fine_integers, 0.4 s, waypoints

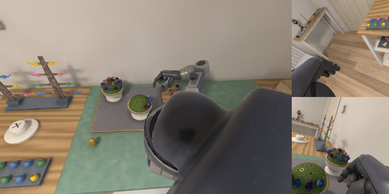R 309 -618 153, 38 42 -82, 90 5 44, 17, tips 15 24 124, 15 69 126, 6 44 74, -9 40 66, -21 39 59. L 422 442 294, 0 0 -100, -100 0 0, 96, tips 15 12 123, 21 -106 124, 4 -106 125, -13 -107 122, -28 -104 102. Base. Head -60 43. Camera 73 -72 638, 36 -63 -68, -87 -50 0
30912,-61814,15262,19467,22609,9326,1691,1450,2432,12429,1520,6875,12572,617,4372,7405,-944,4014,6615,-2150,3948,5931,42206,44217,29437,22191,-22204,-15,9600,1506,1203,12307,2108,-10568,12423,399,-10621,12530,-1252,-10689,12155,-2812,-10437,10222,0,0,0,-10506,7513

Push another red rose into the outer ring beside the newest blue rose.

26480,-65981,14558,21732,21417,4381,1679,1466,2408,12427,1505,6913,12571,612,4367,7409,-944,4015,6625,-2137,3949,5939,42216,44223,29432,22181,-22194,0,9600,1506,1203,12307,2108,-10568,12423,399,-10621,12530,-1252,-10689,12155,-2812,-10437,10222,-16,-9,-1,-10477,7514
